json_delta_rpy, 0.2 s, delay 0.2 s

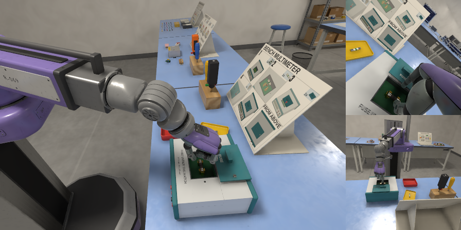R 609 -289 120, -6 1 -100, 98 -19 -6, 14, tips 15 24 121, 15 73 123, 7 34 83, -8 32 78, -18 32 69. Camera 485 -587 517, 13 78 -61, 97 -22 -7

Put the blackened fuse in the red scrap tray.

{}
